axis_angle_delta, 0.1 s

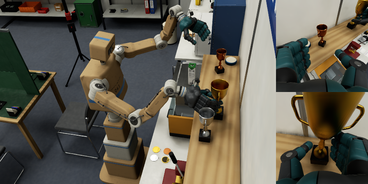R 834 -322 694, 94 2 -33, 6 -99 11, 62, tips 0 -46 180, 43 42 183, 14 42 183, -14 42 183, -43 42 183. L 691 212 784, 70 -51 -50, -59 -81 0, 88, tips 0 58 180, 43 -56 184, 14 -56 184, -14 -56 184, -43 -56 184. Camera 821 -1447 1794, -27 70 -66, 96 26 -12

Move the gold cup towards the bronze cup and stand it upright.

right position: 0.0 0.0 0.0; rotation: 0.09 -0.98 0.15 0.3; gripper: 6.3; thumb: 0.0 0.0 0.0; index: 0.0 0.1 0.0; middle: 0.0 0.1 0.0; ring: 0.0 0.1 0.0; little: 0.0 0.1 0.0
left position: 0.0 0.0 0.0; gripper: 8.9; thumb: 0.0 0.1 0.0; index: 0.0 -0.1 0.0; middle: 0.0 -0.1 0.0; ring: 0.0 -0.1 0.0; little: 0.0 -0.1 0.0
